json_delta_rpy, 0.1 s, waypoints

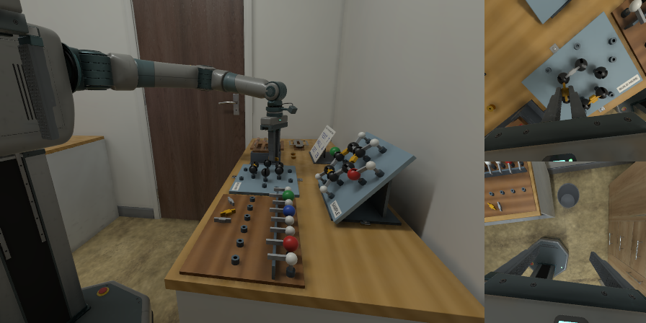R 453 -172 288, 0 0 -100, 0 -100 0, 128. L 563 607 72, 0 0 -100, -26 -97 0, 18. Base. Camera 834 -285 337, -40 87 -29, 91 42 -2

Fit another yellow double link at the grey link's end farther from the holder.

{"right": {"position": {"x": -0.1, "y": -0.5, "z": 0.0}, "rotation": {"roll": 0.1, "pitch": -0.1, "yaw": 0.0}}, "left": {"position": {"x": 0.7, "y": -0.1, "z": -1.6}, "rotation": {"roll": 0.0, "pitch": 0.0, "yaw": -0.3}, "grip": 0.11}, "base": {"forward": 0.1, "left": 0.0, "turn_left": 0.0}}
